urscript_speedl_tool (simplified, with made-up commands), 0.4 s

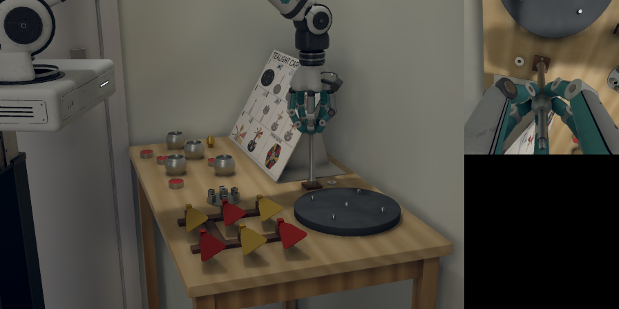R 176 422 1488, 0 100 0, -89 0 45, 22, tips 0 -19 147, 18 -6 147, 11 15 147, -11 16 147, -19 -6 147. Base. Camera 1357, -1 31 95, 100 3 0

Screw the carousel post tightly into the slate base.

speedl(in_tool([0.000, 0.000, 0.000, 0.00, 0.00, 0.00]), a=5)
rq_move(247)
set_thumb([0.000, 0.026, -0.015])
set_index([-0.030, 0.012, -0.022])
set_middle([-0.022, -0.030, -0.022])
set_ring([0.023, -0.030, -0.019])
set_little([0.031, 0.011, -0.021])
set_base([0.000, 0.000, 0.000])
